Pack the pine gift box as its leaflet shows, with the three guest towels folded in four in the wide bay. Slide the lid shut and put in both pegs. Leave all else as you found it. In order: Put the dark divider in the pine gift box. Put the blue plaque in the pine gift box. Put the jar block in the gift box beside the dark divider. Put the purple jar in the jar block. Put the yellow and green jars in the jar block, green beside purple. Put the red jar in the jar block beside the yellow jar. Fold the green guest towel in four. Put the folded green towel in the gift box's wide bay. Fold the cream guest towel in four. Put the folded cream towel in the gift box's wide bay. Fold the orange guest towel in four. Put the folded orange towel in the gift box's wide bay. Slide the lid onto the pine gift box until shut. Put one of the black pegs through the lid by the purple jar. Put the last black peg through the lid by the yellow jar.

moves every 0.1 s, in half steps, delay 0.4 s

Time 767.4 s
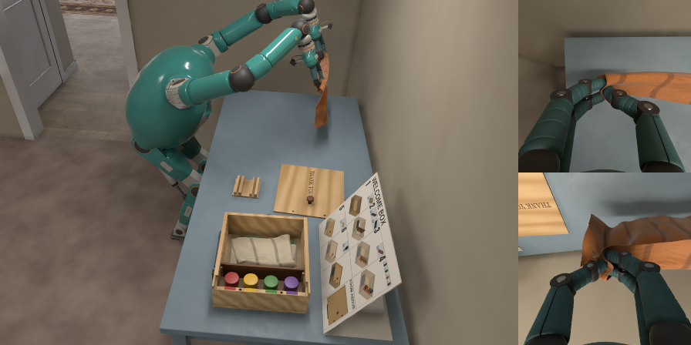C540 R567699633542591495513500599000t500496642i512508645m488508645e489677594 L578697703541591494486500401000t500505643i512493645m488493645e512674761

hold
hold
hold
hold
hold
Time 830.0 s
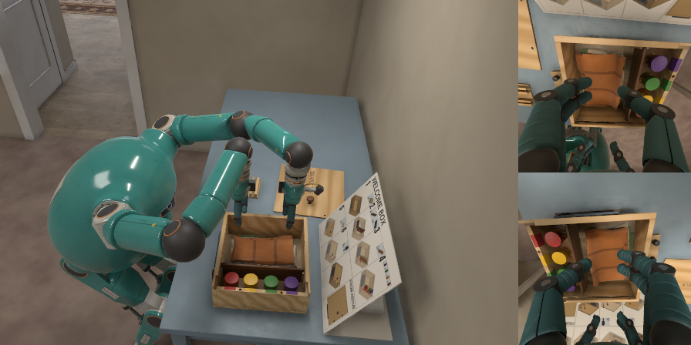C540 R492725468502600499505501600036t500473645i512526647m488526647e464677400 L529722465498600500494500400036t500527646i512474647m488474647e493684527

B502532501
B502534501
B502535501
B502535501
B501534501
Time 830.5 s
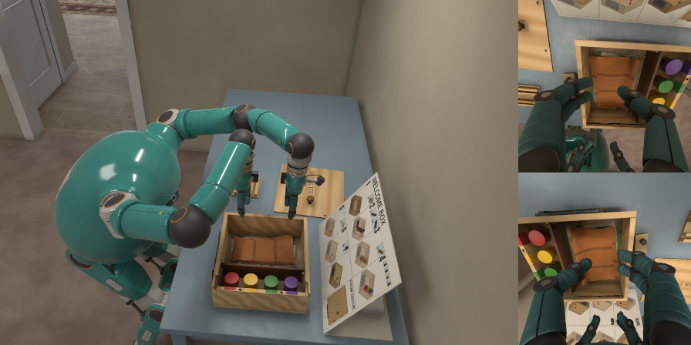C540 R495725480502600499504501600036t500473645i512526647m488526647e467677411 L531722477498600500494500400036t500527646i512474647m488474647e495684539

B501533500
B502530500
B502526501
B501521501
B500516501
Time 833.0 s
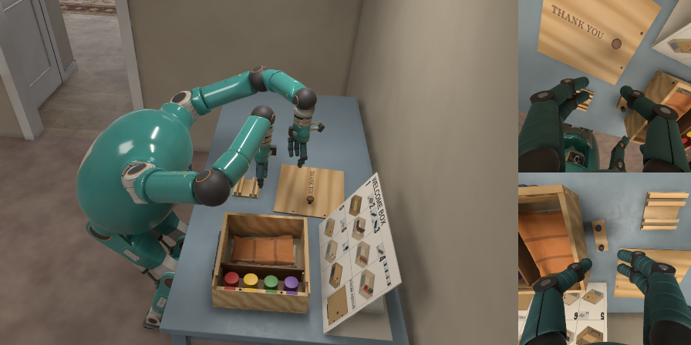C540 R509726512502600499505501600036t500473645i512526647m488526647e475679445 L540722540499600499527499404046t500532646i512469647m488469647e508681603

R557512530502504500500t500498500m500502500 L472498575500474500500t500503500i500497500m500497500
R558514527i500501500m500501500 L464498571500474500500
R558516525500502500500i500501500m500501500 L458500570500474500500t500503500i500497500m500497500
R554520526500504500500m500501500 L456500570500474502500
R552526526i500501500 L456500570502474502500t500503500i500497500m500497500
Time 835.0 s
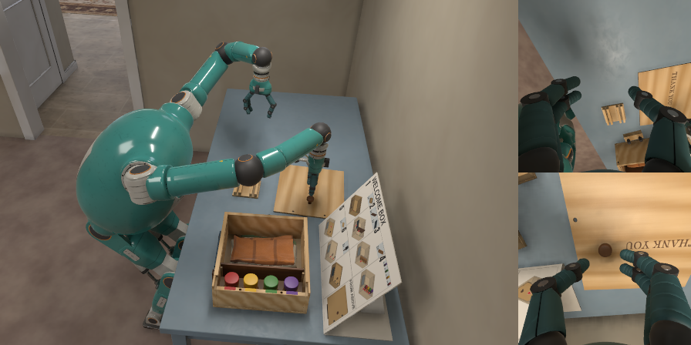C540 R556754535500600500514500599043t500469645i512530647m488530647e498698488 L507721613500600499592500461069t500544646i512458647m488458647e470688672

R500512498502500500500
R500526498504500500500
R500538496506500500500t500504499i500497499m500497499
R500544496506500500500t500502500i500499500m500498500
R500540496504500502500t500504499i500496499m500496499e501516486
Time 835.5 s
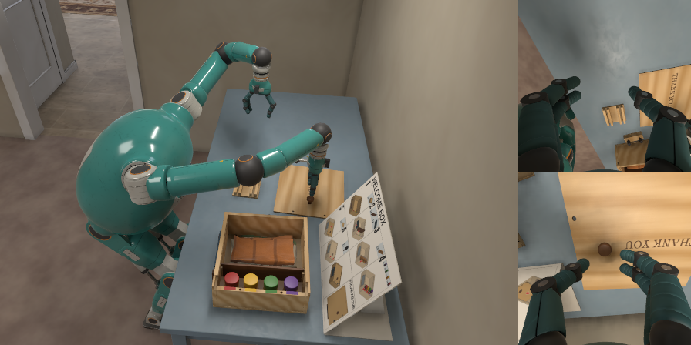C540 R557755535500600500514500599043t500469645i512530647m488530647e498699488 L507721613500600500592500461069t500544646i512458647m488458647e469688672

R500532498504500500500t500501501i500499501m500499501
R500524500502500500500t500503500i500497500m500497500 L500500500
R500522500t500500501i500500501m500500501
R500520502
R500518500
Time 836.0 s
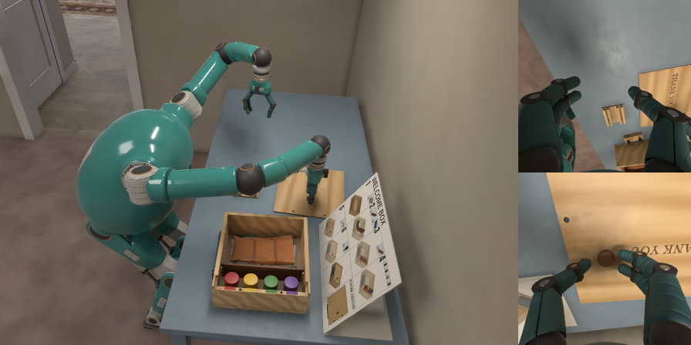C540 R556765534500600505513495599037t500472645i512527646m488527646e499704484 L507722613500600500592500461069t500544646i512458647m488458647e469688672

R500510500
hold
hold
Rt500502499i500497499m500497499
Rt500507498i500493498m500494498
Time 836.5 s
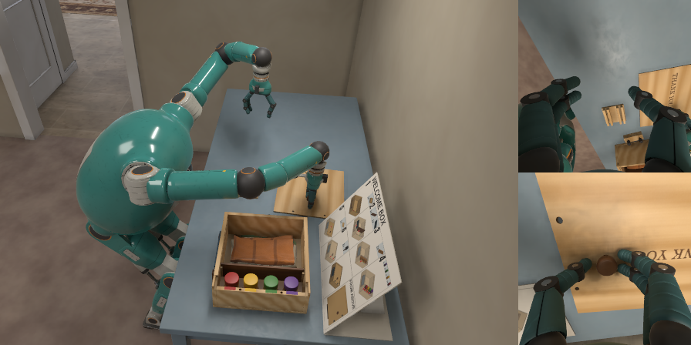C540 R556770534500600505513495599036t500473645i512526647m488526647e499707483 L507722613500600500592500461069t500544646i512458647m488458647e469688672

Rt500513496i500489497m500489497
R500502500t500521493i500484495m500484495
Rt500522491i500483494m500482494
Rt500493503i500505502m500505502
Rt500491505i500505503m500507504
Rt500496503i500501502m500505503
R500500500t500509497i500492498m500493498
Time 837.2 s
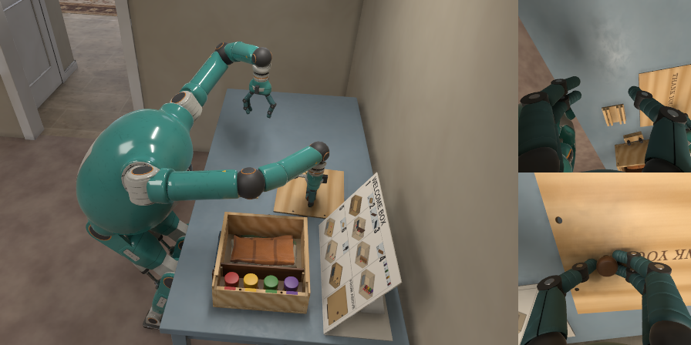C540 R556771534500600505513495599015t500484642i512517644m488517644e499707483 L507722613500600500592500461069t500544646i512458647m488458647e469688672

Rt500518492i500485494m500485494
Rt500515494i500487495m500487495
Rt500506498i500492498m500495499
Rt500509497i500488497m500495499
Rt500511496i500487496m500495499
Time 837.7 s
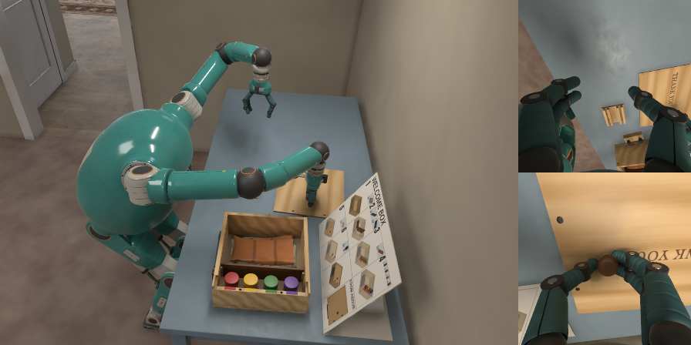C540 R556770534500600505513495599014t500485643i512516646m488516646e499707483 L507722613500600500592500461069t500544646i512458647m488458647e469688672

Rt500515493i500484494m500490496
Rt500516491i500483493m500489495
Rt500518491i500481492m500487494
R500500500
hold
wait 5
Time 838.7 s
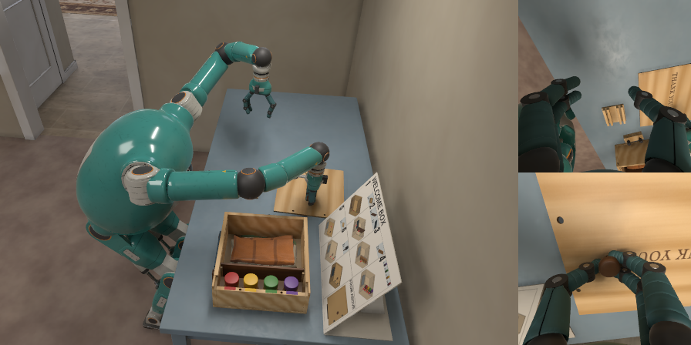C540 R556771534500600505514495599003t500491642i512513645m488508644e499707483 L507722613500600500592500461069t500544646i512458647m488458647e469688672

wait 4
R500498500
hold
hold
R500490498
R498480498502500498500
R498472500
R496470502504500500500
R496470502
R498470500504498500500
R498470500504498498500
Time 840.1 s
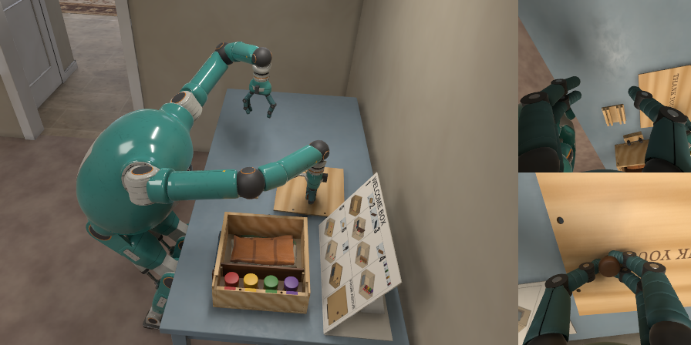C540 R556768534501600505514495599003t500491642i512513645m488509644e499706483 L507722613500600500592500461069t500544646i512458647m488458647e469688672

R498470498504500498500
R498474500504500500500
R498480500e496484496
R498488500
hold
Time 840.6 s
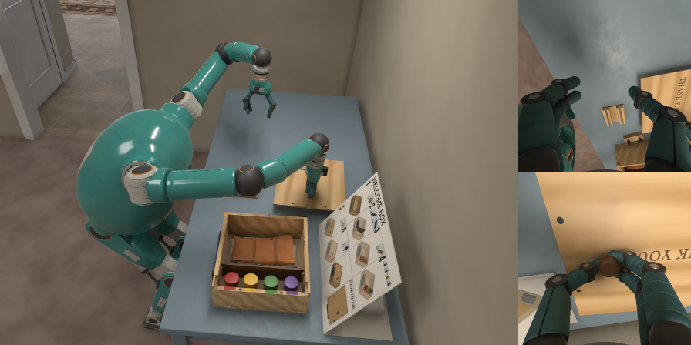C540 R555760534501600508513492599003t500491642i512513645m488509644e498702481 L507722613500600500592500461069t500544646i512458647m488458647e469688672

hold
hold
R492494501
R482488501
R474482502
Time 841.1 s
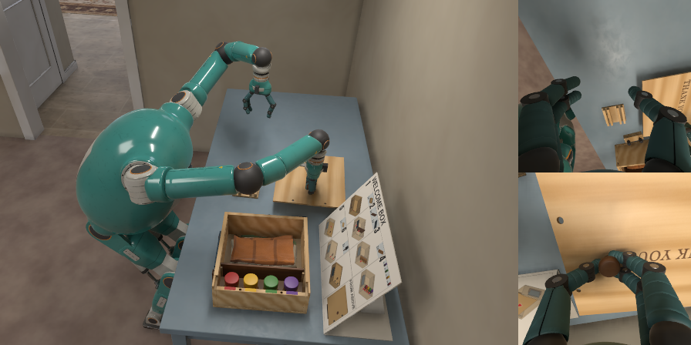C540 R555757534501600509513491599003t500491642i512513645m488509644e498700480 L507722613500600500592500461069t500544646i512458647m488458647e469688672

R470478502500500502500
R464474503
R460474503
R458474501500500502500
R460474497
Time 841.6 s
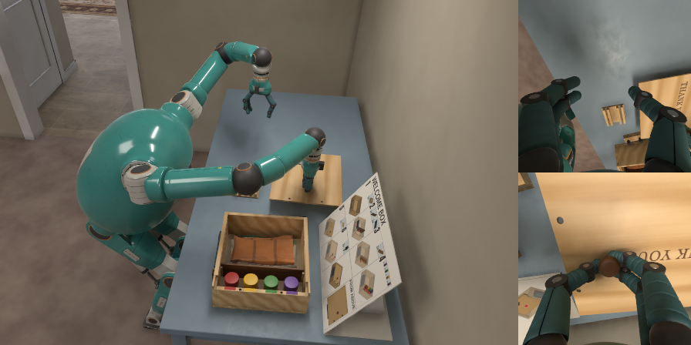C540 R551754535501600509513491599003t500491642i512513645m488509644e497698477 L507722613500600500592500461069t500544646i512458647m488458647e469688672

R463474493500498502500
R467476489e486478475
R468476481
R466474471500498502500
R467472461
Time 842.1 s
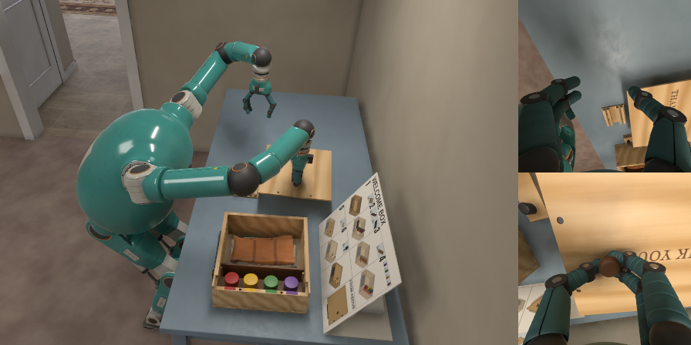C540 R540748534500600508513492599003t500491642i512513645m488509644e494693472 L507722613500600500592500461069t500544646i512458647m488458647e469688672

R468476452
R472476446502498502500
R473476444
R473478442500498500500e468488450
R475482442500498500500e466488453
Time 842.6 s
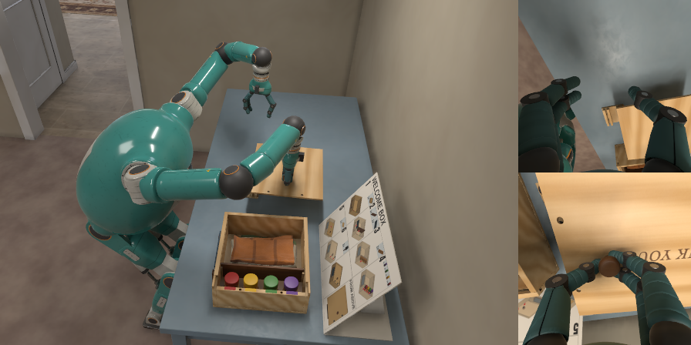C540 R531741527499600507511493599003t500491642i512513645m488509644e490689462 L507722613500600500592500461069t500544646i512458647m488458647e469688672

R481484437500498502500e466496453
R485488435500498502500e466498455
R489492433
R490496431
R494498428
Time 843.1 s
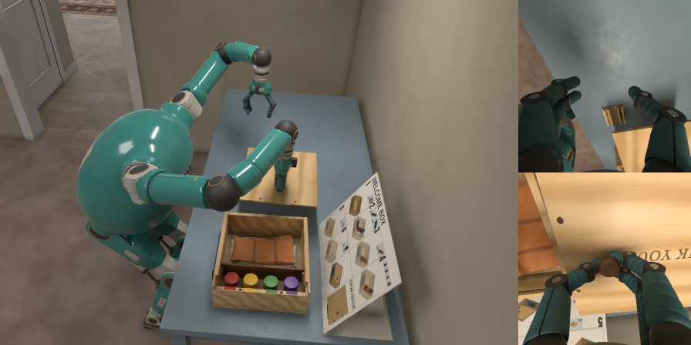C540 R524735511499600507509493599003t500491642i512513645m488509644e482686448 L507722613500600500592500461069t500544646i512458647m488458647e469688672

R496498430500498500500
R496500430
R494500428
R494500428
R496500428e462502471
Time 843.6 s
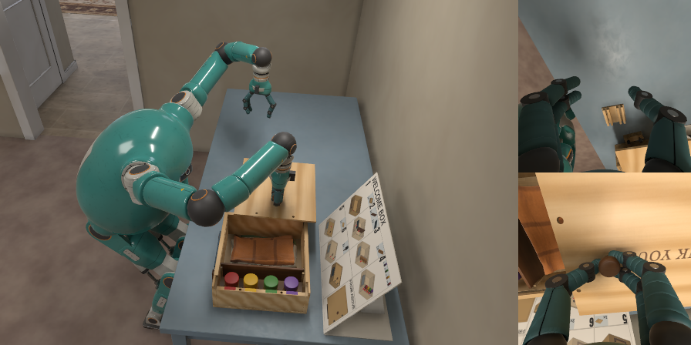C540 R521734492498600507509494599003t500491642i512513645m488509644e472687436 L507722613500600500592500461069t500544646i512458647m488458647e469688672

R496500430
R494498430502498500500
R494500428
R496500428
R496498430
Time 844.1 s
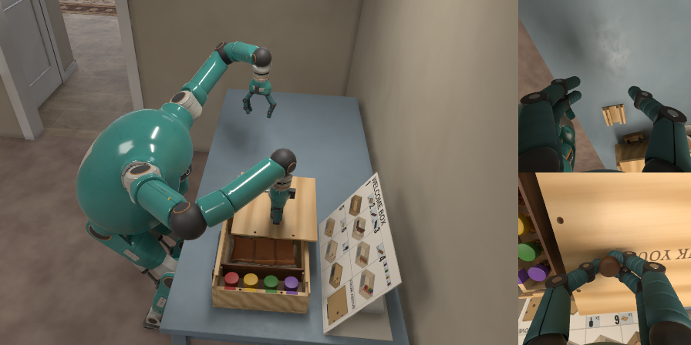C540 R520734472498600506508494600003t500491642i512513645m488509644e462690427 L507722613500600500592500461069t500544646i512458647m488458647e469688672

R494498432
R495500436
R497500442500498500500i500480492m500489495
R498498452
R497498462e490494497
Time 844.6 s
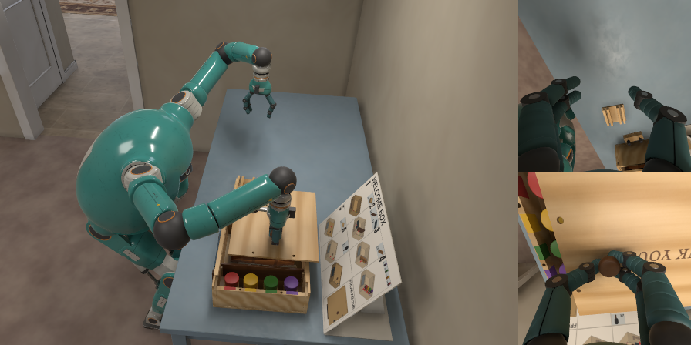C540 R519734453498600507507494600003t500491642i512513645m488509644e453692420 L507722613500600500592500461069t500544646i512458647m488458647e469688672

R498500470
R498498478
hold
R500498498
hold
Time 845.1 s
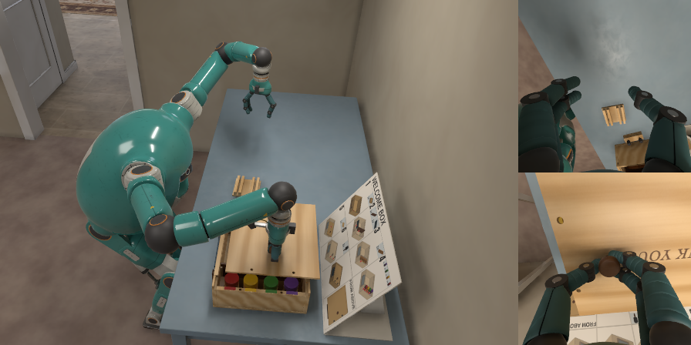C540 R518734439498600506506494600003t500491642i512513645m488509644e449693418 L507722613500600500592500461069t500544646i512458647m488458647e469688672

hold
B500499500
B500496500
B500492500
B499487500
B499483500
B499479500
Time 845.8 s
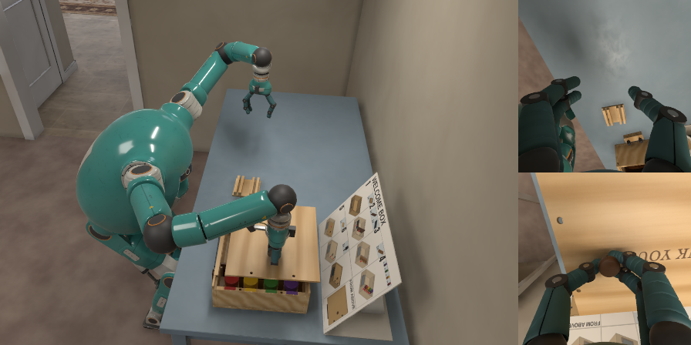C540 R518734437498600506506494600003t500491642i512513645m488509644e448693418 L507722613500600500592500461069t500544646i512458647m488458647e469688672

B499476500
R500500498 B499473500
B499470500
B499467500
B499466501
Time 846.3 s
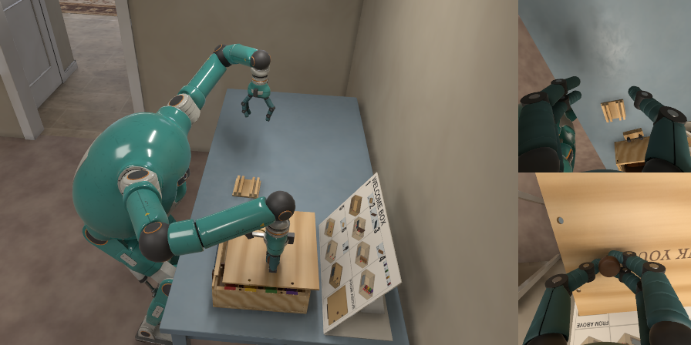C540 R517734429498600506506494600003t500491642i512513645m488509644e446693410 L505722605500600500592500461069t500544646i512458647m488458647e468688665

B499464501
B498463500
B498463500
B499463500
B499463500
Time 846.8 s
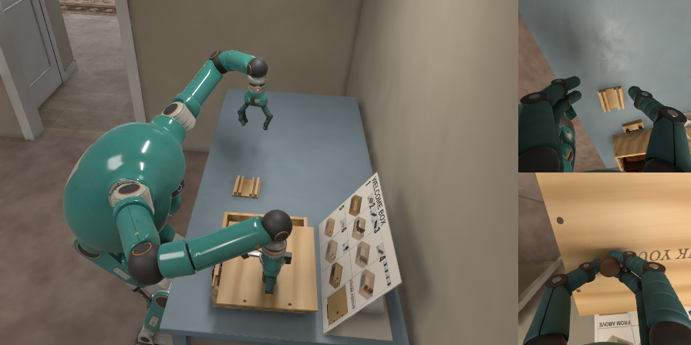C540 R514735413498600506506494600003t500491642i512513645m488509644e444693394 L502722588500600500592500461069t500544646i512458647m488458647e465688648

B498463500
B498465500
B499467500
B499470500
B499473501
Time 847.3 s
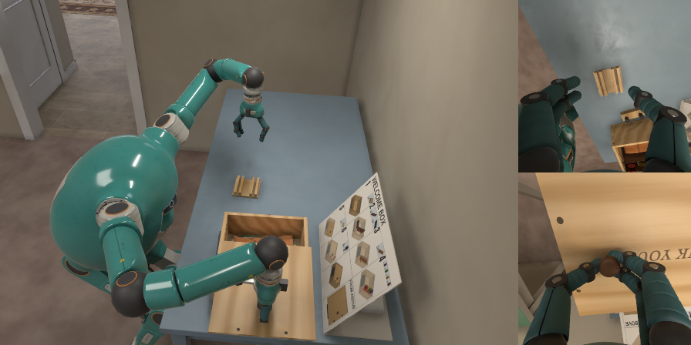C540 R511735393498600506506494600003t500491642i512513645m488509644e440693373 L499722568500600500592500461069t500544646i512458647m488458647e461688628

B499476501
B499479500
B499482500
B500487500
B500491500
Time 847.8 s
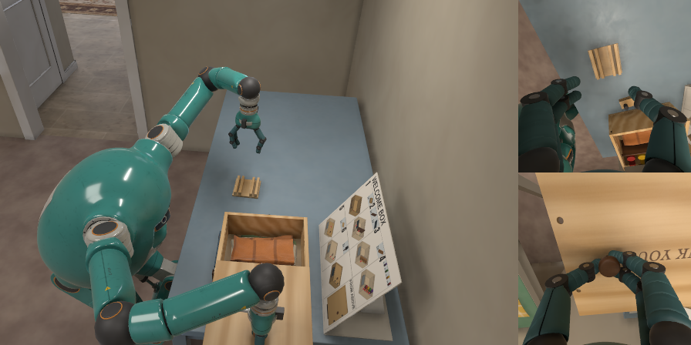C540 R508735375498600506506494600003t500491642i512513645m488509644e437693356 L496722551500600500592500461069t500544646i512458647m488458647e458688611

hold
hold
hold
hold
hold
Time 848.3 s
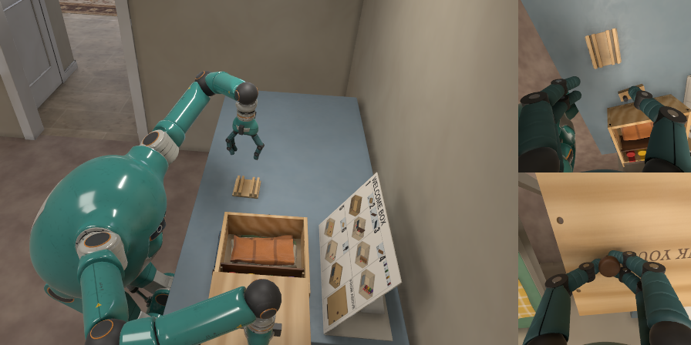C540 R506735367498600506506494600003t500491642i512513645m488509644e436693348 L494721542500600500592500461069t500544646i512458647m488458647e457688602

Rt500516492i500479491
hold
hold
R500504502
R500512502
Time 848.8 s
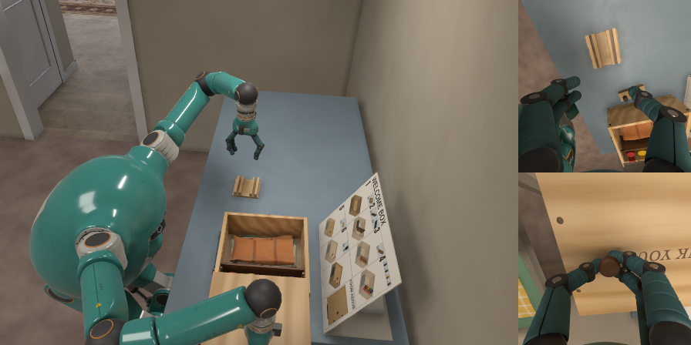C540 R506735367498600506506494600003t500491642i512513645m488509644e436693348 L494722543500600500592500461069t500544646i512458647m488458647e457688602

R502516502
R502516502500500500500
R502516504
R502516504
R502516502
R502516502
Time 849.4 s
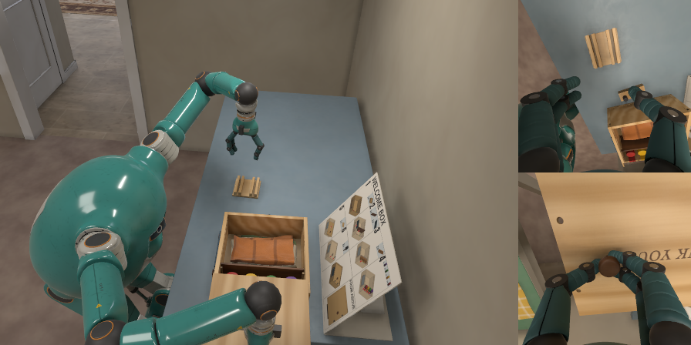C540 R506737367498600506506494600003t500491642i512513645m488509644e436693347 L494722542500600500592500461069t500544646i512458647m488458647e457688602

R500514502500500500500
R500510502
R500506502
hold
hold
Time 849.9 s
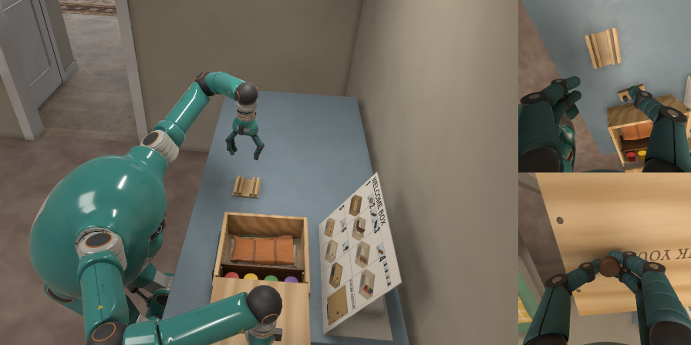C540 R507742368498600505506495600003t500491642i512513645m488509644e436695347 L494722542500600500592500461069t500544646i512458647m488458647e457688602

hold
R500502500
R502508502
R500510502
R500510502
R500510500
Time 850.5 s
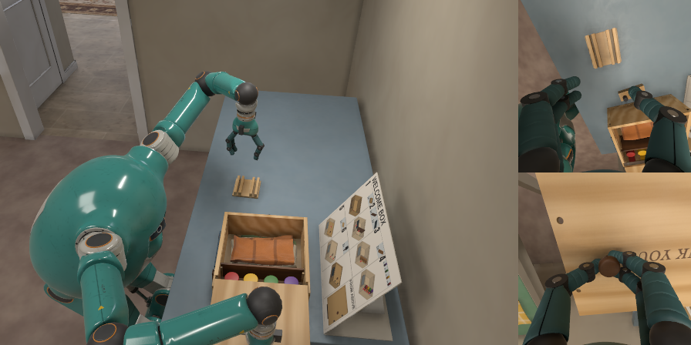C540 R507744368498600505506495600003t500491642i512513645m488509644e436695347 L494722543500600500592500461069t500544646i512458647m488458647e457688602

R500510502
R500510502
R500510502
hold
hold
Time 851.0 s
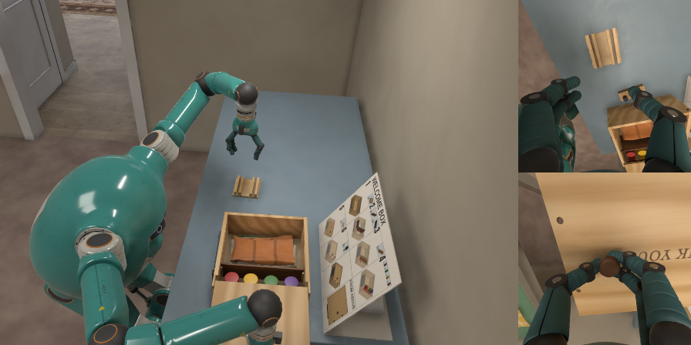C540 R507746368498600505506495600003t500491642i512513645m488509644e436696347 L494722543500600500592500461069t500544646i512458647m488458647e457688602

hold
R500498506
R501498512
R501498518
R501500518
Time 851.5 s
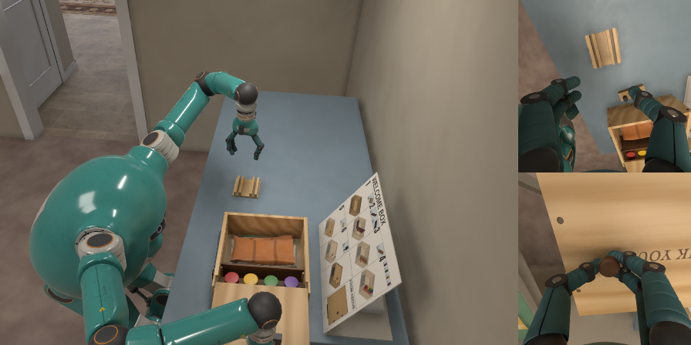C540 R507748369498600505506495600003t500491642i512513645m488508644e436696346 L494722543500600500592500461069t500544646i512458647m488458647e457688602

R501500518
R499498518500502502500
R499498518
R501500516500500500500
R501500516
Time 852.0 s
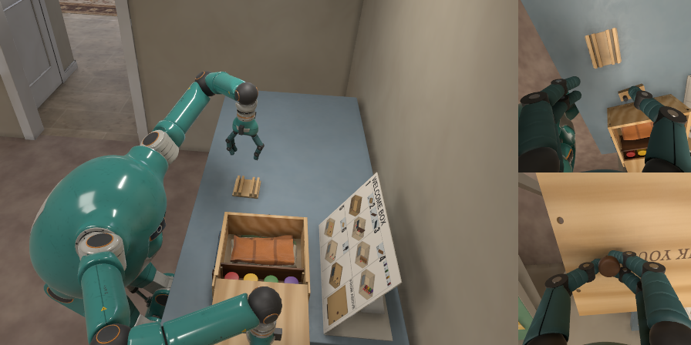C540 R508749372498600505506495600003t500491642i512513645m488508644e437696347 L494722543500600500592500461069t500544646i512458647m488458647e457688602

R501500516
R501500518
R501500518
R501498518
R501498516
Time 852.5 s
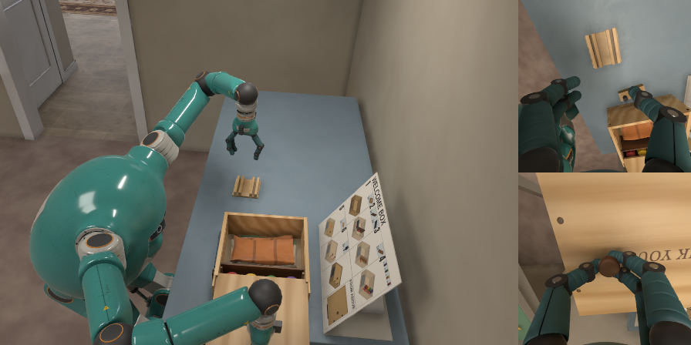C540 R508748377498600505506495600002t500491642i512513645m488508644e439696348 L494722542500600500592500461069t500544646i512458647m488458647e457688602

R501500516e506492505
R501500516500500500500
R499498518
R499500518
R501500516
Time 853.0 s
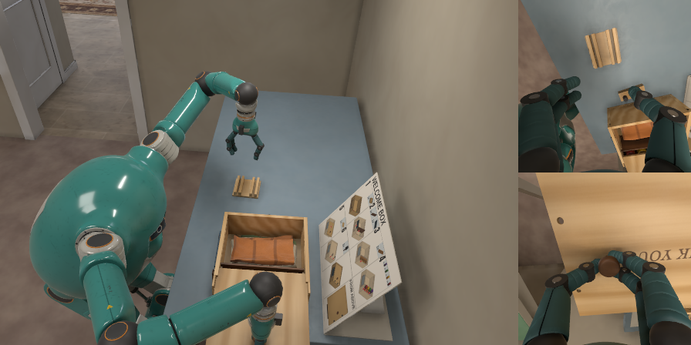C540 R508749382498600505506495600002t500491642i512513645m488508644e441696349 L494722543500600500592500461069t500544646i512458647m488458647e457688602

R501500512m500491496
R501500508
hold
hold
R500500500
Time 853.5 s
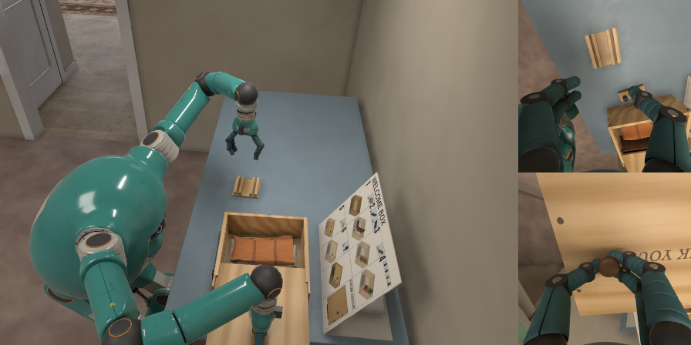C540 R508749386498600505506495600002t500491642i512513645m488508644e442695350 L494722543500600500592500461069t500544646i512458647m488458647e457688602

hold
R501500508
R501498516
R500498522
R500498526
R502498528500500500500
R502498528
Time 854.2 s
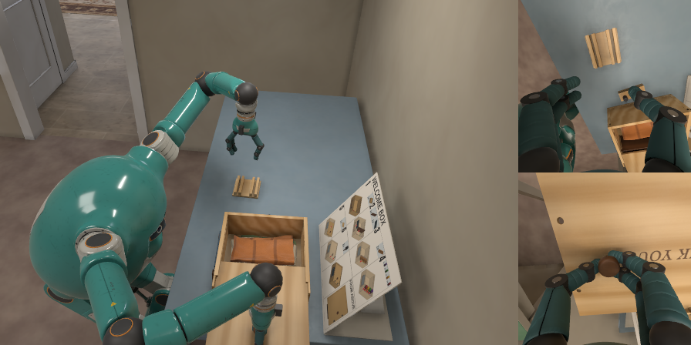C540 R508749388498600505506495600002t500491642i512513645m488508644e443695350 L494722542500600500592500461069t500544646i512458647m488458647e457688602

R502498528
R500500530
R500500530
R502498528
R502500528
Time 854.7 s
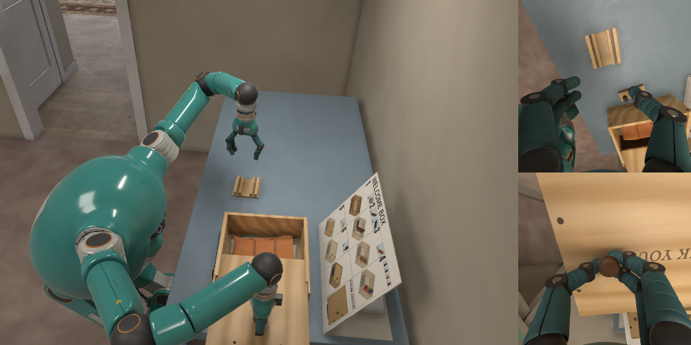C540 R508748395498600504506496600002t500491642i512513645m488508644e446695352 L494722543500600500592500461069t500544646i512458647m488458647e457688602

R502500528
R502500530e515494513
R502500530e513490513
R500500530
R500500530
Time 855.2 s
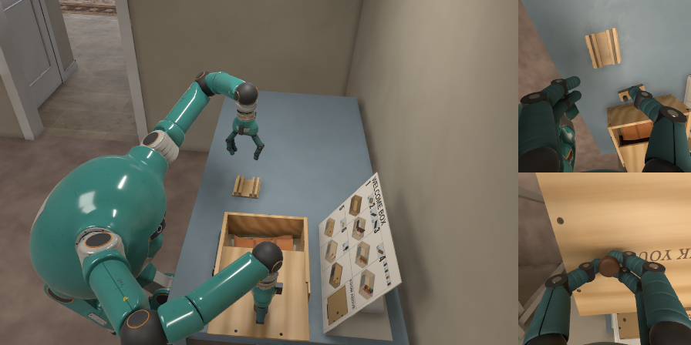C540 R509748403498600504506496600002t500491642i512513645m488508644e450695354 L494722543500600500592500461069t500544646i512458647m488458647e457688602

R502500528i500479490
R502500528
R502500528
R500502530500500500500
R500502530
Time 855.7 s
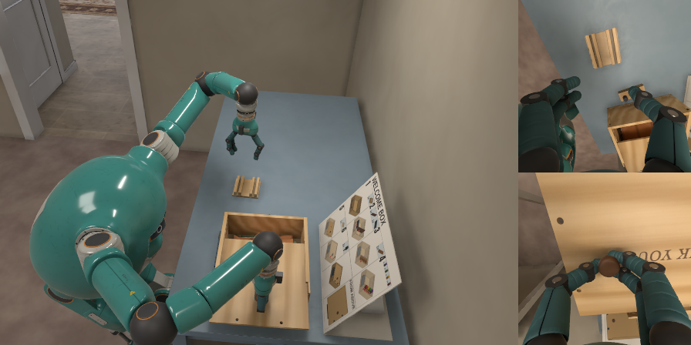C540 R509748411498600504506496600002t500491642i512513645m488508644e454693358 L494722542500600500592500461069t500544646i512458647m488458647e457688602

R502502530
R502502528
R502502524
R502502520
R501502516
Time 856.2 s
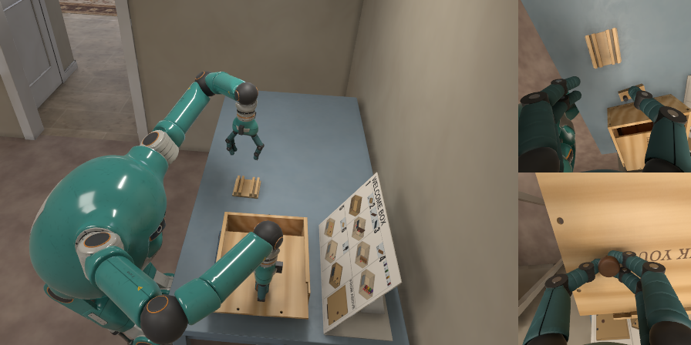C540 R509748418498600504507496600002t500491642i512513645m488508644e459693362 L494722543500600500592500461069t500544646i512458647m488458647e457688602

R501502510
hold
hold
R500502506
R501502512
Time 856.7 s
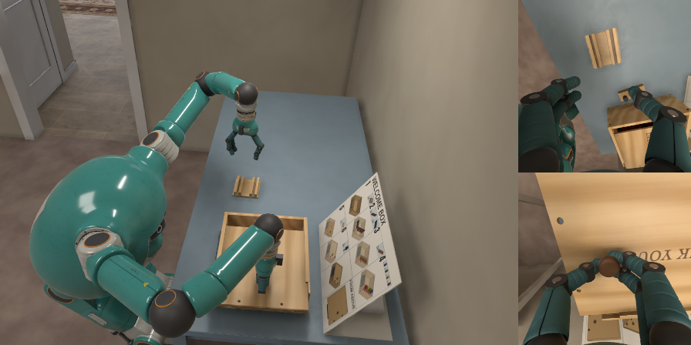C540 R510748424498600504506496600002t500491642i512513645m488508644e462693365 L494722543500600500592500461069t500544646i512458647m488458647e457688602

R501502518
R502502520
R502502520
R501502518
R501502516e507492511
R501502516
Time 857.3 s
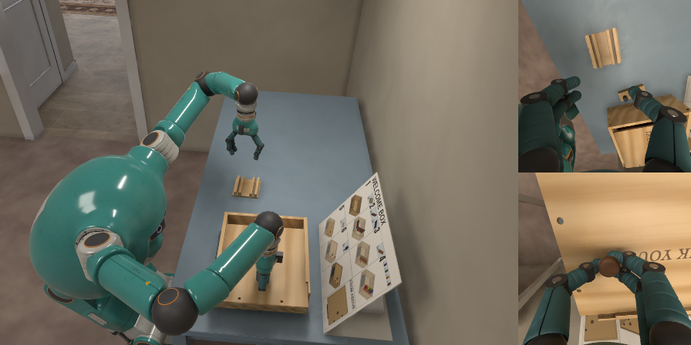C540 R510748426498600504507496600002t500491642i512513645m488508644e463693366 L494722543500600500592500461069t500544646i512458647m488458647e457688602

R501502514
R501502510
R501502508
R501502508
R501502508
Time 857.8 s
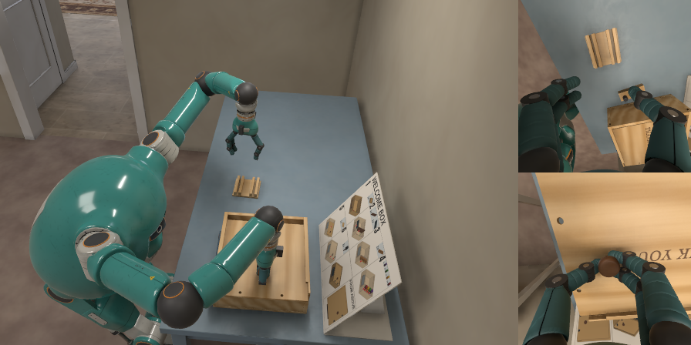C540 R510748431498600504506496600002t500491642i512513645m488508644e466692370 L494721542500600500592500461069t500544646i512458647m488458647e457688602

R501502508
R501502508
R501500508
hold
hold
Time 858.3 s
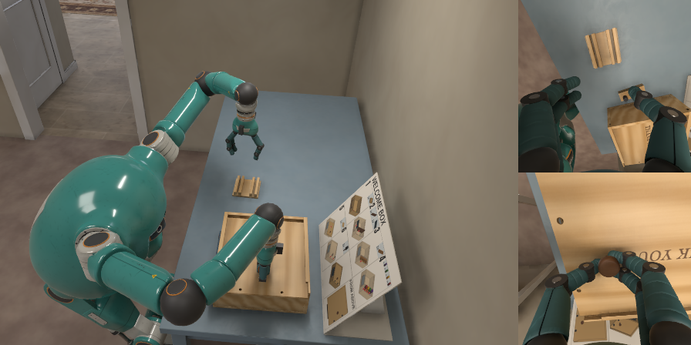C540 R510748433498600504507496600002t500491642i512513644m488508644e467692371 L494722542500600500592500461069t500544646i512458647m488458647e457688602

Rt500508497i500489496m500496499
Rt500500501i500499500m500499500
Rt500498500i500501500m500501500
Rt500497500i500503500m500503500
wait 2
R500500500500500500500t500494501i500506501m500509501
Rt500491503i500508502m500512502
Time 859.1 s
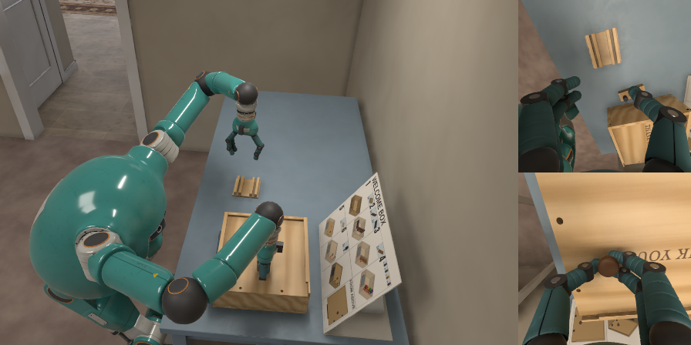C540 R510748434498600504506496600005t500489642i512513645m488508644e467692372 L494722542500600500592500461069t500544646i512458647m488458647e457688602

Rt500489504i500509502m500514503
Rt500489504i500505501m500507502
Rt500485503i500504500m500505501
Rt500485502i500501500
Rt500486502i500501500
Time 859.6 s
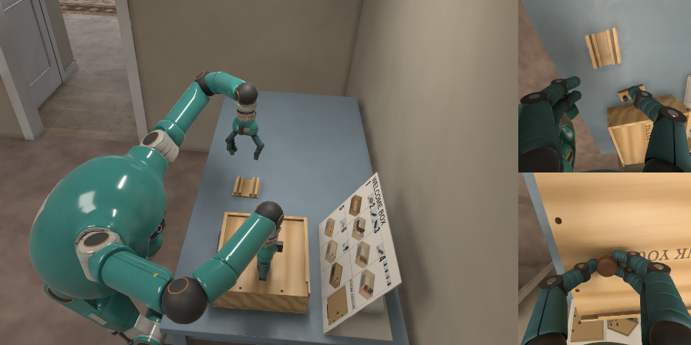C540 R510748435498600505506496600018t500483643i512520646m488518645e467692372 L494722543500600500592500461069t500544646i512458647m488458647e457688602

Rt500489502
Rt500488501i500503500m500503500
hold
R502506496t500488501i500504500m500504500
hold
